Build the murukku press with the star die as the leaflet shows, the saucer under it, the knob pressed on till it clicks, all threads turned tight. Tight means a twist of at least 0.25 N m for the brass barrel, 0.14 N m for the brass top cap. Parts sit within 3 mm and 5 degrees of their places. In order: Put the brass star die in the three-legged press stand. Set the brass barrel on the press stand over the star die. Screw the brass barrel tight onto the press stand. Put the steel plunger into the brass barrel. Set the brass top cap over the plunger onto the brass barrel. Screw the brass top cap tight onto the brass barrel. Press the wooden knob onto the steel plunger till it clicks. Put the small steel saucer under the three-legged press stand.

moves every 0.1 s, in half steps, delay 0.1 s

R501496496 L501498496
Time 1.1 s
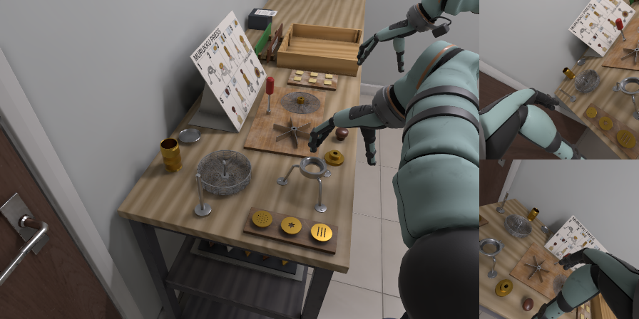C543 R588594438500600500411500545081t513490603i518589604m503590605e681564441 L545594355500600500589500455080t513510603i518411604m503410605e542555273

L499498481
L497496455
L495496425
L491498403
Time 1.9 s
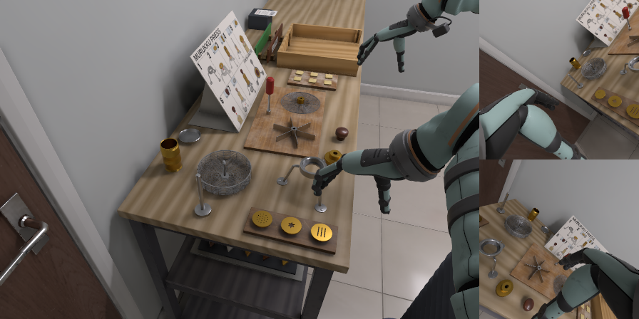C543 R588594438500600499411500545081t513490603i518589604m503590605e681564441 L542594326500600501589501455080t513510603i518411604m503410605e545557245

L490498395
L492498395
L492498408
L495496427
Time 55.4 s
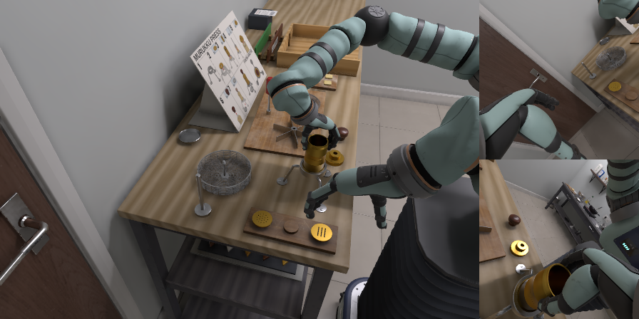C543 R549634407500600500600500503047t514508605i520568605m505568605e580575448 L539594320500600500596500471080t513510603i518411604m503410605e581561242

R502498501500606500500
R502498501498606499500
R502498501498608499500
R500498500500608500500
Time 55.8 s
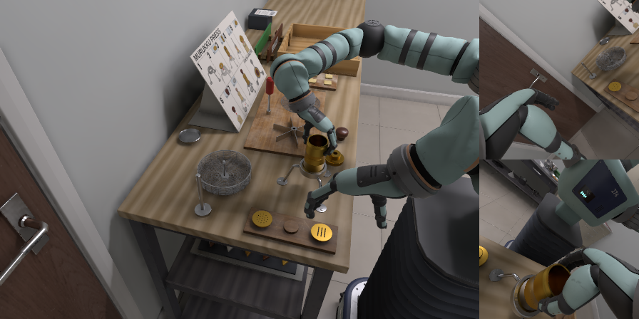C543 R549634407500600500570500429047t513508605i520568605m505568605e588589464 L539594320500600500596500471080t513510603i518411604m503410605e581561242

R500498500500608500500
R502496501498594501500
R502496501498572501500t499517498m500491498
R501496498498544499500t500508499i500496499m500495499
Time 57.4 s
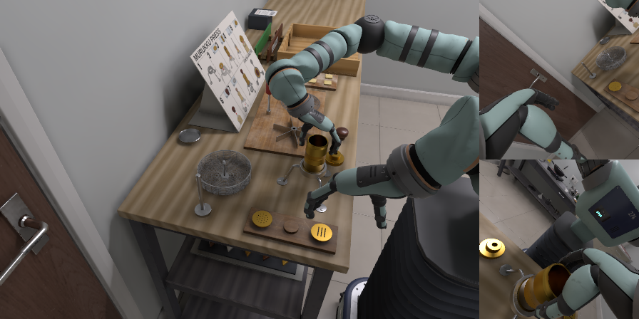C543 R549634407500600499596500472064t513501604i520577605m505577606e582580454 L538594320500600500596500472080t513510603i518411604m503410605e581561242

R503498503501392502500
R503496503501392502500
R501496504502392501500
R501498502500392500500
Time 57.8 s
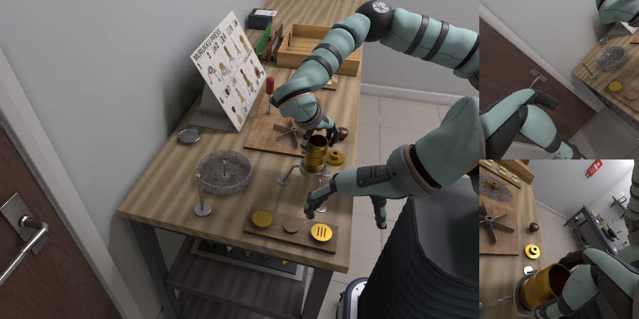C543 R549634407500600499585501552064t513501604i520577605m505577606e579567441 L538594320500600500596500471080t513510603i518411604m503410605e581561242

R501498502500392500500e511464493
R501496502500394500500
R503496503500396500500
R504496501499394502500
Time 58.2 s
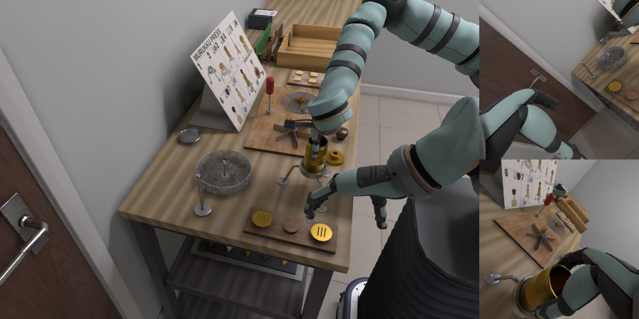C543 R548634407500600500519500598064t513501604i520577605m505577606e581557438 L539594320500600500596500471080t513510603i518411604m503410605e581561242

R502496501499394502500
R500498500500396500500
R500498500500394500500
R502496501498394499500e546504578
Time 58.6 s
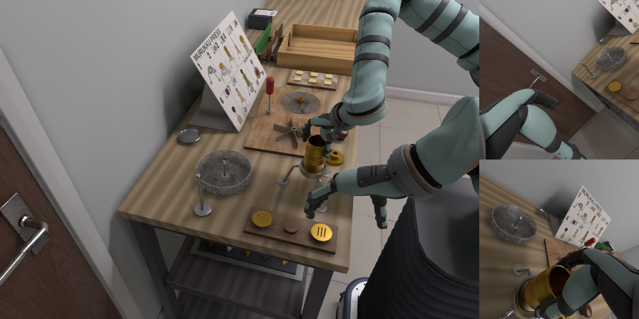C543 R548634407500600500441500581064t513501604i520577605m505577606e587551446 L539594320500600500596500471080t513510603i518411604m503410605e581561242

R504496501498396499500
R501498502498396501500
R501498502498396499500t500501500
R501498502498408499500t500505500i500496500m500495500
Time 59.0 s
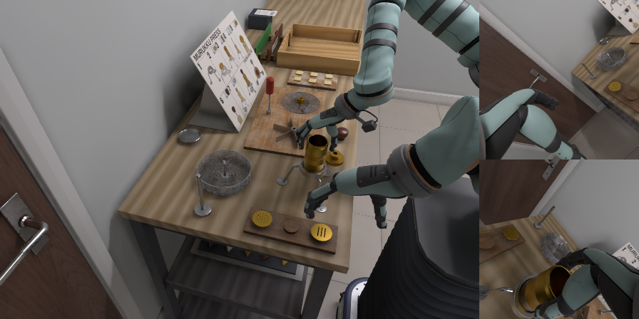C543 R548634407500600501401500512064t513501604i520577605m505577606e598552463 L539594320500600500596500471080t513510603i518411604m503410605e581561242

R501496502498432501500
R500496500498458499500t500505500i500496500m500495500
R500498500498484499500t500505500i500495500m500495500
Rt499505500m500495500
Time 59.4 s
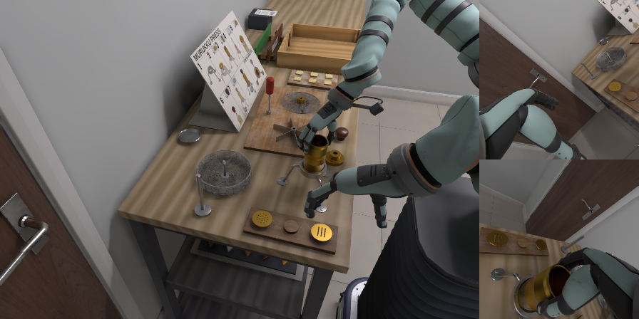C543 R548634407500600501409500458055t513505604i520573605m505573606e606554471 L539594321500600500596500471080t513510603i518411604m503410605e581561242

Rt499500500i500495500m500495500
Ri500495500m500494500
Rt500499500i500495500m500500499
Rt500505500i500499500m500498499
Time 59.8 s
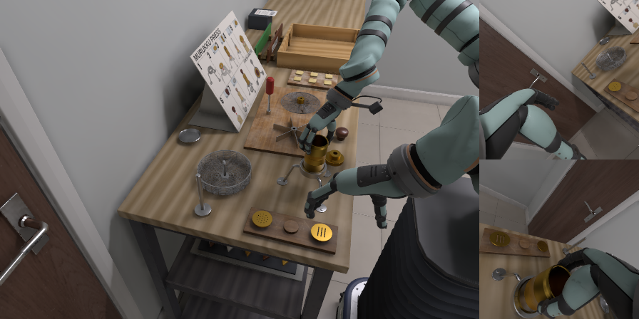C543 R548634407500600500410500457050t513505604i520568606m505568606e606554471 L539594320500600500596500471080t513510603i518411604m503410605e581561242

R501498502t500513499i499497499m500495498
Rt501520498i499494499m500492498
R500496500t501520498i499492499m500492498
R500496500t500520497i499491499m500490498
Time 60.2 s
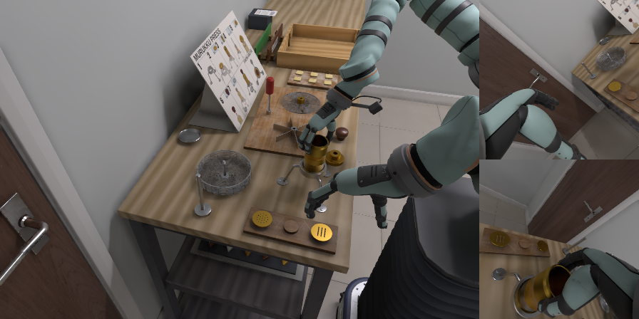C543 R548634407500600500410500457047t513508604i520567605m505568605e606555471 L539594320500600500596500471080t513510603i518411604m503410605e581561242

hold
R500496500500502500500t501525496i499489499m500488498
R500496500500512500500t502532493i499486497m500485496
R500496500499526502500t502533492i499485497
R500496500499540502500t502534492m499485496
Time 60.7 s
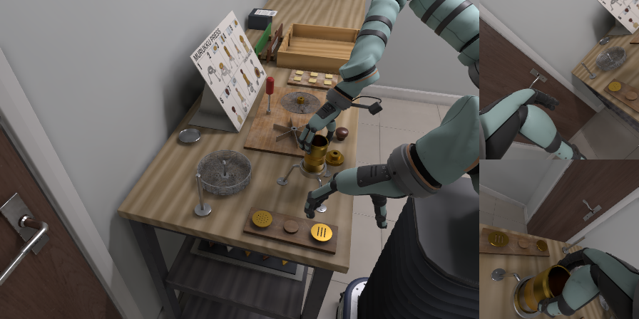C543 R548634407501600500408500461046t513507604i520566605m505567605e605555471 L539594320500600500596500471080t513510603i518411604m503410605e581561242

R502496501500550500500i498486498e478492477
R500498500500554500500
R500498500502554501500
R502496501500554500500
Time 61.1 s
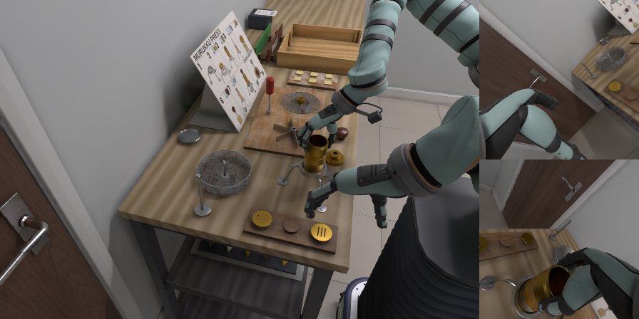C543 R548634407500600499400500495046t513508604i520566605m505567605e601554467 L539594320500600500596500472080t513510603i518411604m503410605e581561242

R501498502500554500500
R502498501502554501500
R502498501500554500500
R502498501500554500500
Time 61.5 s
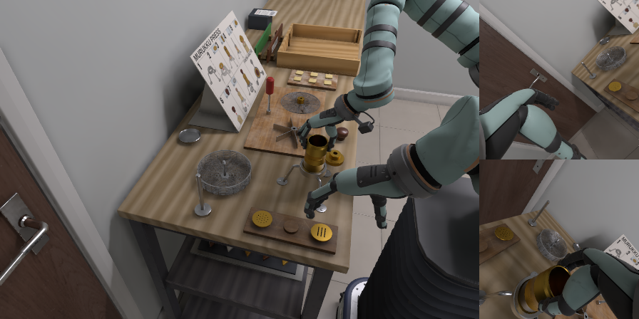C543 R548634407500600500407500536046t513508604i520566605m505567605e594552458 L539594320500600500596500472080t513510603i518411604m503410605e581561242

R502498501500554500500
R502498501500554500500
R502498501501554498500
R502498501501554498500
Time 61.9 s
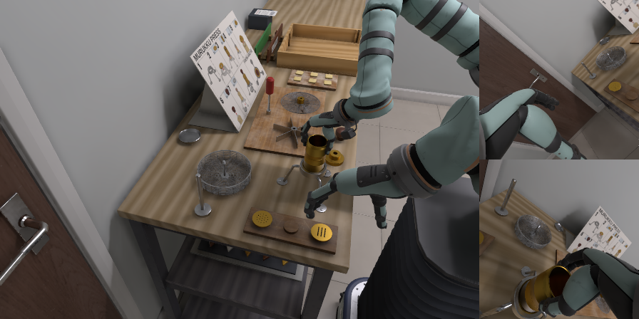C543 R548634407500600500429500571046t512508604i520566605m505567605e589552450 L539594320500600500596500471080t513510603i518411604m503410605e581561242

R504498501500554500500
R504498501500554500500
R504498501500554500500
R504498501500554500500
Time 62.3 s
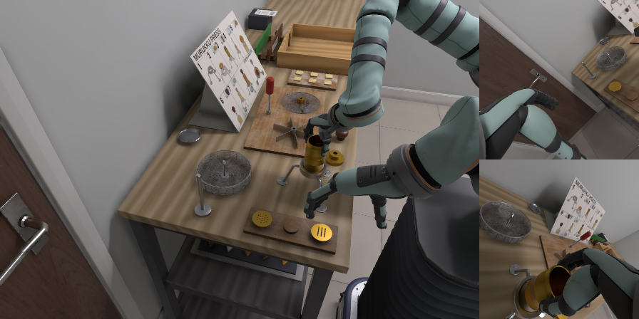C543 R548634407500600500464500593046t512508604i520566605m505568605e585553443 L538594320500600500596500471080t513510603i518411604m503410605e581561242

R504498499500552500500
R502498499500552500500t505532492i498485497m500483496
R502498499500554500500
R502498499500554500500
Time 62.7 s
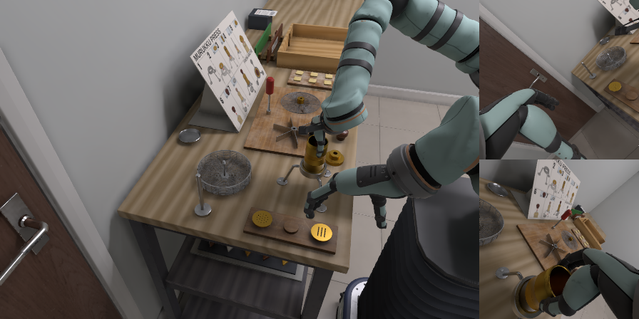C543 R548634407500600500505500600046t512509604i520567605m505568605e582556438 L538594320500600500596500471080t513510603i518411604m503410605e581561242

R502498501500554500500
R502498501498554499500
R502498501498552499500
R502498501500552500500e493526504
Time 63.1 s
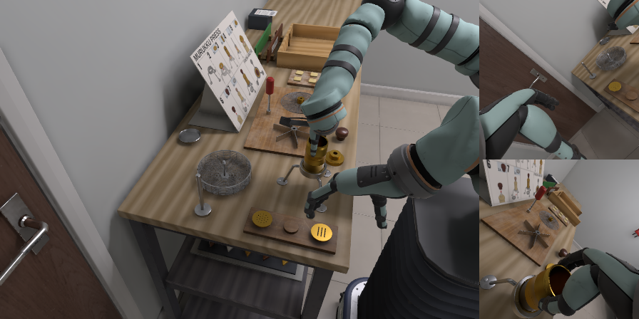C543 R548634407501600500545500589046t514509604i520568605m505568606e580560437 L539594320500600500596500471080t513510603i518411604m503410605e581561242

R502498499499554502500
R502498499499554502500
R502498501500554500500t501531493i498482497m500482495
R502498501500554500500
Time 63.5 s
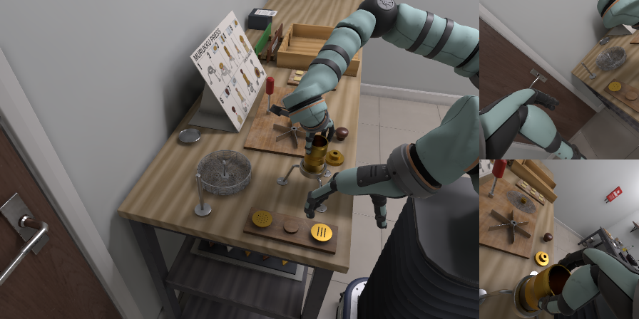C543 R549634407500600500577500563046t515510604i520568605m505568606e578565439 L539594320500600500596500471080t513510603i518411604m503410605e581561242

R502498499499554502500
R502498499499552502500
R502498501500552500500e504536528
R501498498500554500500
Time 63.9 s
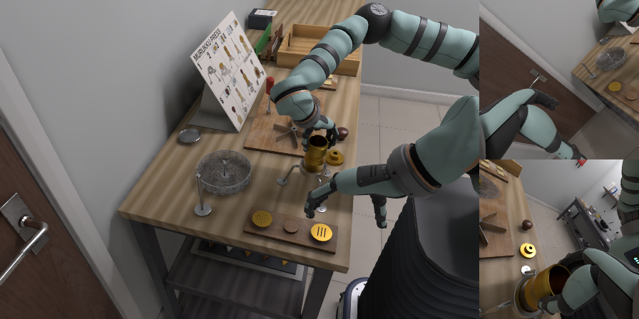C543 R549634407500600500596500527046t515509604i520568605m505568606e579571444 L539594321500600500596500471080t513510603i518411604m503410605e581561242

R501498498500554500500t500531492
R501498498498554501500
R501498496498552501500
R501498496500538500500
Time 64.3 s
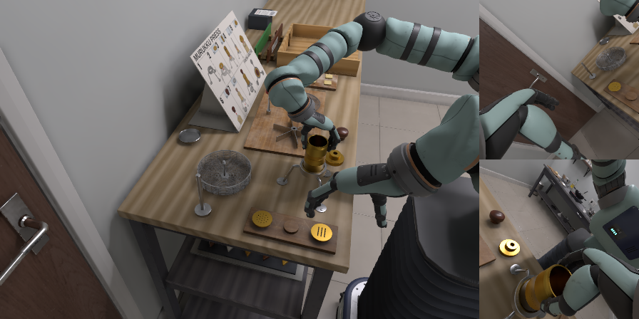C543 R549634407500600500599500486046t509510604i521567605m505569606e581579451 L539594321500600500596500471080t513510603i518411604m503410605e581561242

R501498496500526500500t509531493
R500496494499520502500
R500496494499520502500t512531493
R499498496499520502500
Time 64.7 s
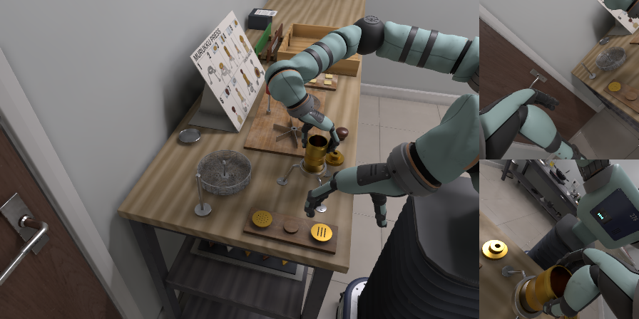C543 R549634408501600500594499465045t506510604i522567605m506568606e583583455 L539594321500600500596500471080t513510603i518411604m503410605e581561242

R499498496499520502500t514532493
R499496496499520502500
R501498498500500500500t515532492
R502498501
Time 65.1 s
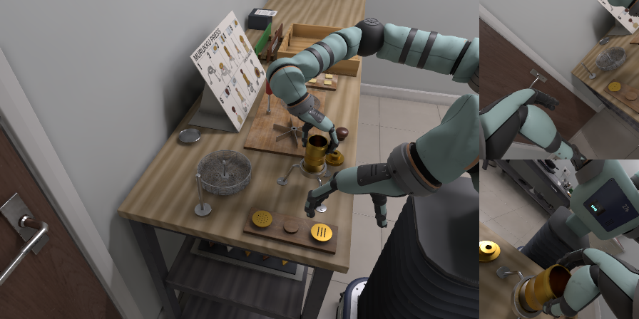C543 R549634407501600500588499452045t507510604i522567605m506568606e584585458 L539594321500600500596500471080t513510603i518411604m503410605e581561242

hold
Rt513533492m499484495
hold
Rt513530493i497484497m499486496
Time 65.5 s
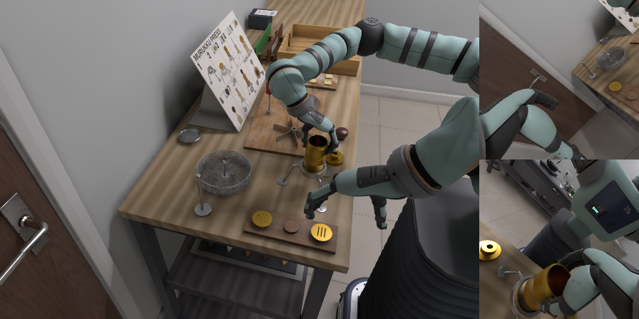C543 R549634407501600500590499457045t509509604i521567606m505567605e584584457 L539594320500600500596500471080t513510603i518411604m503410605e581561242

Rt506514499i498493499m500493499
Rt500499500i500501500m501500500
Ri500501500m500501500
Rt500499500i500501500m500501500
Rt501498500i500502500m500502500
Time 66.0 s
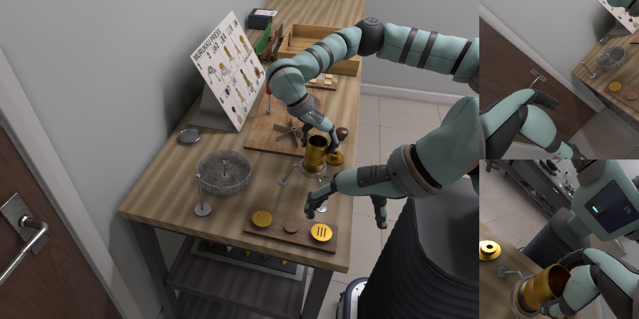C543 R549634407501600500590499456050t509507604i521569605m505569606e584584457 L539594320500600500596500471080t513510603i518411604m503410605e581561242

Rt501497500i500504500m500503500
Rt502492500i499509500m500509500
Rt503494500i499507500
Rt503497500i499503500m500504500
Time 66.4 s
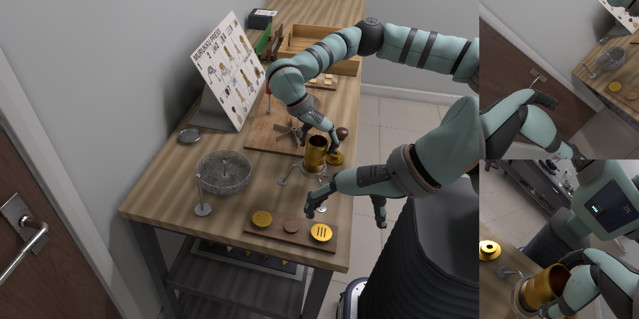C543 R549634407501600500589499455061t510502604i521576606m505575606e584584457 L538594320500600500596500471080t513510603i518411604m503410605e581561242

R504496501500498500500t502500500
R504496501500486500500t501501500
R502498501500468500500
R502498501500444500500
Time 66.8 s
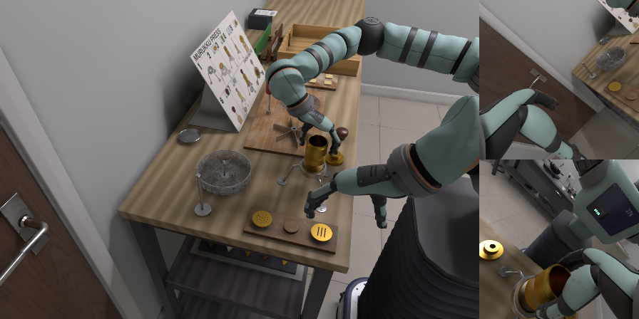C543 R549634407501600500593499463064t512501604i520577606m505577606e583583456 L539594320500600500596500471080t513510603i518411604m503410605e581561242

R504498499500422500500
R502496499501412502500
R502496499501410502500
R504496501500410500500
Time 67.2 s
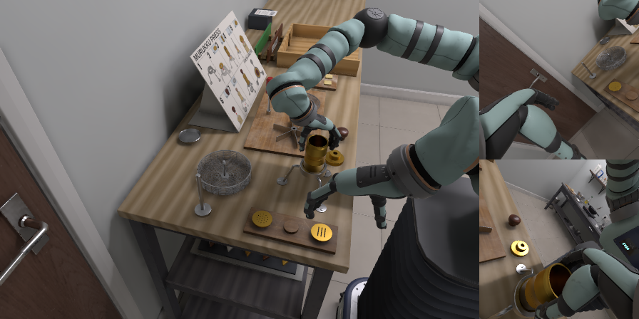C543 R549634407500600501598500521064t513501604i520577606m505577606e579574446 L538594320500600500596500472080t513510603i518411604m503410605e581561242

R506496502500410500500
R504496501500410500500
R502498501500410500500
R502498501500410500500
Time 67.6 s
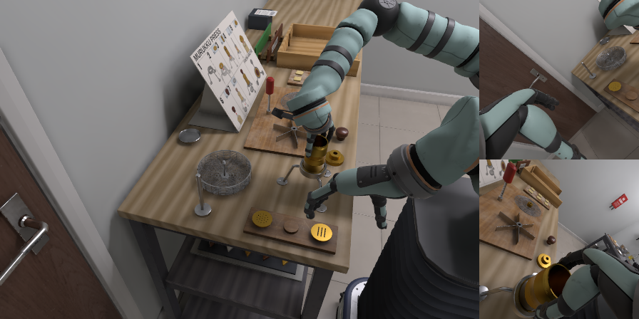C543 R549634407500600501561499579064t513501604i520577606m505577606e579563438 L539594320500600500596500471080t513510603i518411604m503410605e581561242

R504496501500412500500e512470502
R504496501500426500500
R502496501499444502500
R489496497501462502500
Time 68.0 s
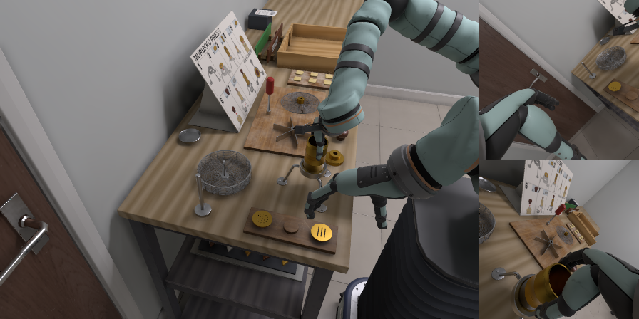C543 R549634407500600501504499600064t513501604i520577606m505577606e581556438 L539594320500600500596500471080t513510603i518411604m503410605e581561242

R471494493503474503500t500502500
R452492488505474504500t500508500i500494499m500494499
R437490481507470506500t500513500i500489499m500489499
R431490479508468509500t500513500i500489500m500488500
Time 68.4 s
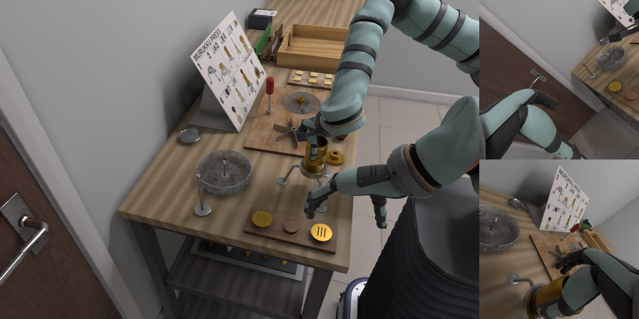C543 R540633405497600504481496598056t513505604i520573605m505574605e581554435 L538594320500600500596500471080t513510603i518411604m503410605e581561242

R429490481508468509500t500507500i500492500m500491500
R428488483508466509500t501508499m500497499e487516473
R430488483508466509500t500501500i500498500m500498500e488518478
R430490481506466508500t500503500i500497500m500497500e489518480
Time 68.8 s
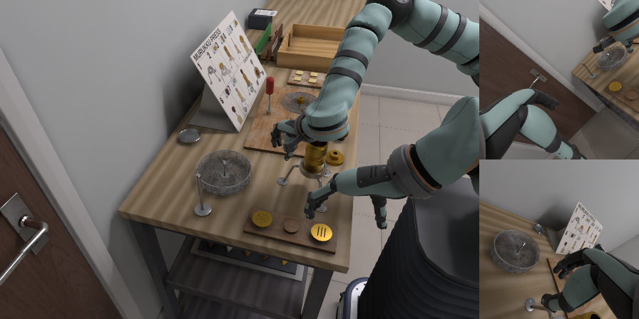C543 R523631400491599509457488589035t513517604i520564605m505564605e579556428 L539594320500600500596500471080t513510603i518411604m503410605e581561242

R429490481506466508500t500508499i499495499m500494499e489522482
R429490481508466509500t500499500i500500501m500500501e488526484
R429490481508464509500t500504500i500498500m500498500
R428490483508464509500t500497501i500500501m500501501
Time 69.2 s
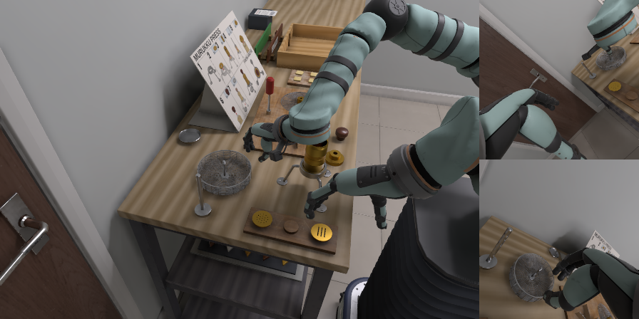C543 R507630396483598512436480574029t513520604i520561605m505561605e577560423 L539594320500600500596500471080t513510603i518411604m503410605e581561242

R430490483506466508500i500499500
R430488483506466508500
R428490483506466508500
R428490483506466508500
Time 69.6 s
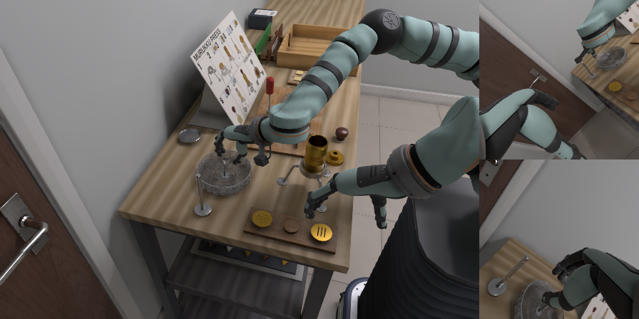C543 R490628391476596512420473553030t513518605i520560605m505561606e575566420 L539594320500600500596500471080t513510603i518411604m503410605e581561242

R430490483506466508500
R442492485506470508500
R457494489504478507500
R475494494501488504500
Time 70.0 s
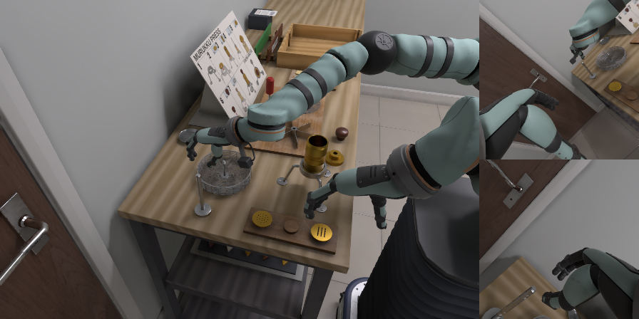C543 R475626387469594511411467531030t513518605i520560605m505561606e573575415 L538594320500600500596500471080t513510603i518411604m503410605e581561242

hold
R501496502499498502500
hold
hold
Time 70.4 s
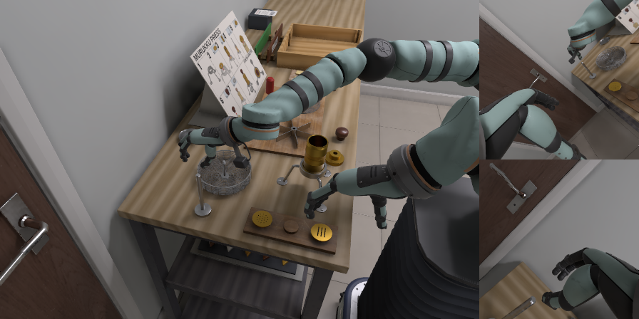C543 R473626387467594510410466527030t513518605i520560605m505561606e572578413 L539594320500600500596500471080t513510603i518411604m503410605e581561242

R506512502
R506532500
R506542500498500501500
R504542501
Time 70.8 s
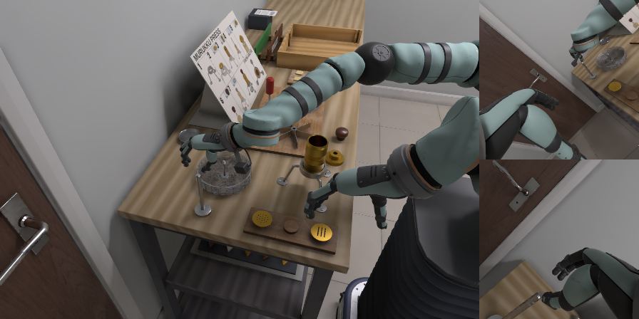C543 R473631386467594510410466527030t513518605i520560605m505561606e572580413 L539594320500600500596500471080t513510603i518411604m503410605e581561242

R504542501
R506540500
R506532502
R504522501
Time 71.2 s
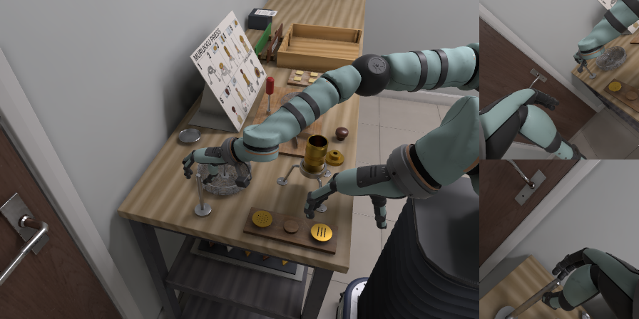C543 R473641386467594509410466527030t513518605i520560605m505561606e572587411 L538594320500600500596500471080t513510603i518411604m503410605e581561242

R504512501
hold
hold
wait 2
R506496502
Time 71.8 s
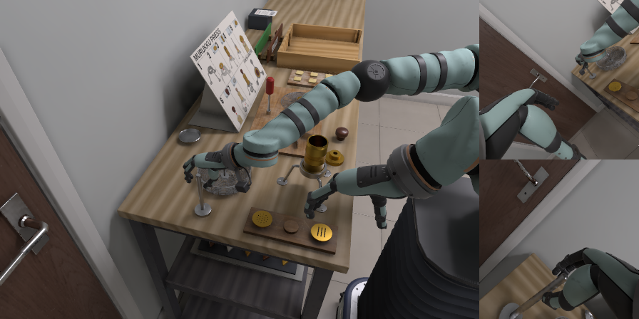C543 R473644386467594509410466527030t513518605i520560605m505561606e572589410 L539594320500600500596500471080t513510603i518411604m503410605e581561242

R508496502
hold
hold
Rt500502500i500498500m500498500
Rt500505500i500495500m500494500
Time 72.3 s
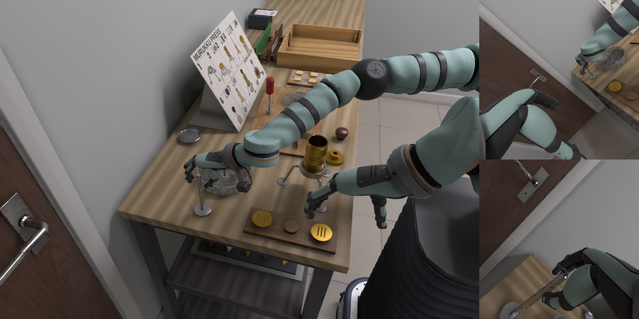C543 R473644386467594509410466527030t513518605i520560605m505561606e572589411 L539594320500600500596500471080t513510603i518411604m503410605e581561242

Rt500505500i500495500
Rt500505500i500494500m500494500
Rt500505500i500494500m500494500
Rt500504500i500494500m500494500
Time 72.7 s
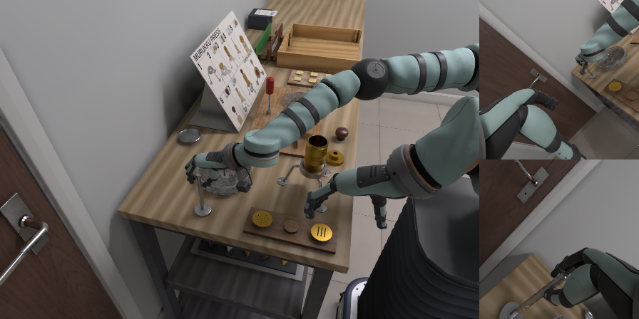C543 R473644386467594509410466527018t513524605i520554606m505554606e572589411 L539594320500600500596500471080t513510603i518411604m503410605e581561242

Rt500505500i500494500m500494500
Rt500505500i500494500m500494500
Rt499500500i500494500m500494500
Ri500498499m500494499
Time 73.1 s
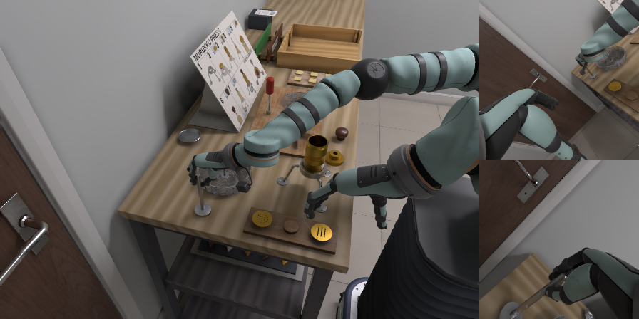C543 R473644386467594509410466527008t513527605i520548606m505547606e572589411 L539594320500600500596500471080t513510603i518411604m503410605e581561242

Rt500507498i499497498m500498498
Rt501514496i499496498m500498497
Rt501515495m499497497
R506488502500498500500t501511496m499496498
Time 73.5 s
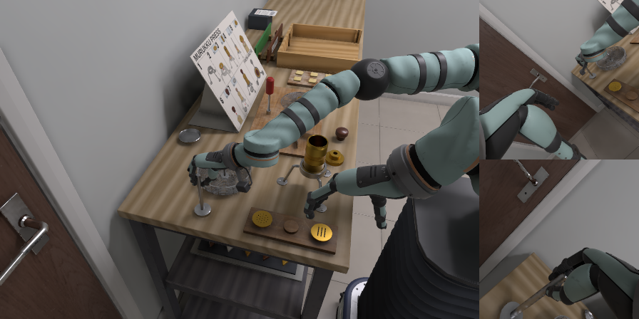C543 R473644386467594509410466527005t513529605i520547605m506546605e572589411 L538594320500600500596500471080t513510603i518411604m503410605e581561242

R506480502502498501500t501510497i498494498
R511466503i498493497m500495498
R521452506501500498500t501510497i498492497
R534442510499502496500t502512496
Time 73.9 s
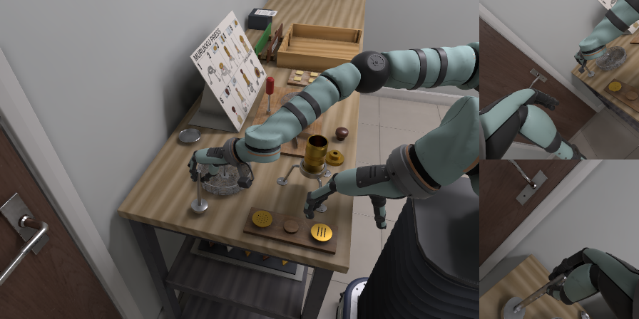C543 R475639387467594510410466526004t513530604i520547606m505545605e572585413 L538594320500600500596500471080t513510603i518411604m503410605e581561242

R546436514t502513496i498492497m500495498
R559432518499502498500
R573432522497502495500e520426558
R582436525497504495500
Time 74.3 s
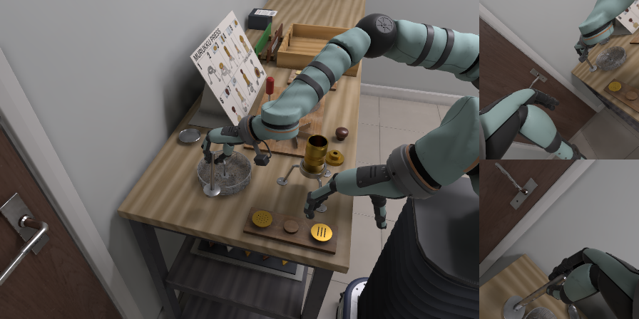C543 R485626390469595510410468528003t513530604i520547606m505545605e574569423 L538594320500600500596500471080t513510603i518411604m503410605e581561242

R587442524499504496500
R587444524499502496500
R588444526499502496500
R588444526500502494500
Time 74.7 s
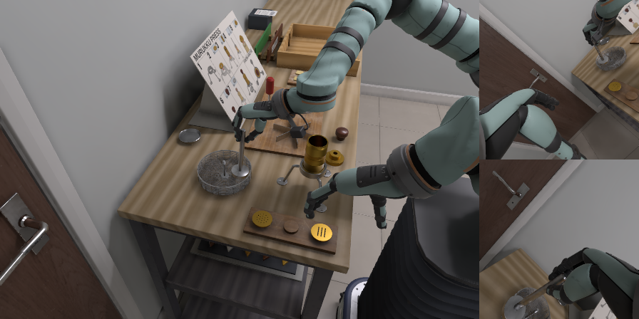C543 R504614395471595509409470530003t513530604i520547606m505545605e582553435 L538594320500600500596500471080t513510603i518411604m503410605e581561242

R589444524500504494500
R587444524499504496500
R587444524499502496500
R588446526499502496500
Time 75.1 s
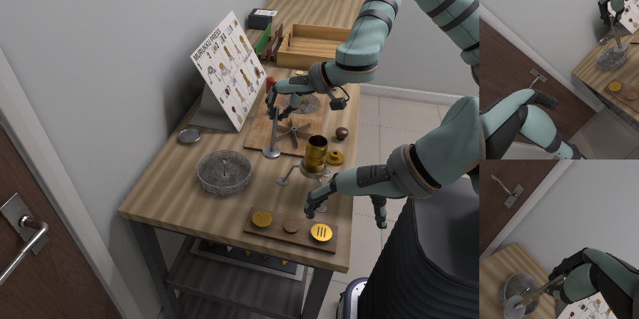C543 R523603400474596509409473532003t513530604i520547606m505545605e594540445 L539594320500600500596500471080t513510603i518411604m503410605e581561242

R588448526499504496500
R580458524500504494500
R571472521
R556484515499502496500
